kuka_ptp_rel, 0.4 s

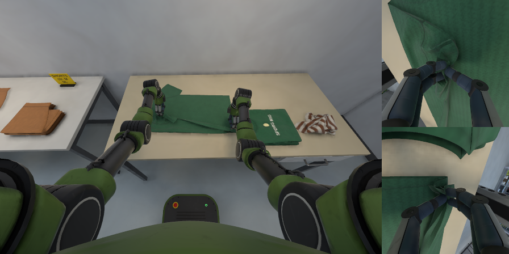R joints 7 34 61 8 -92 164, 593 -281 839, -58 0 -82, -80 -21 57, 0, tips 0 -6 140, 12 8 144, -12 11 145. L joints 1 47 42 11 -72 164, 701 211 843, -38 0 -92, 89 -27 -37, 0, tips 0 6 142, 12 -6 144, -12 -5 143. Torso joints 614. Base. Head 0 57. Camera 106 0 1606, 54 0 -84, 0 -100 0

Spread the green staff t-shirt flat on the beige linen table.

R: PTP_REL {A1 0.02, A2 -0.34, A3 0.30, A4 0.04, A5 0.34, A6 -0.08}
L: PTP_REL {A1 -0.01, A2 -0.25, A3 -0.16, A4 0.04, A5 0.84, A6 -0.19}
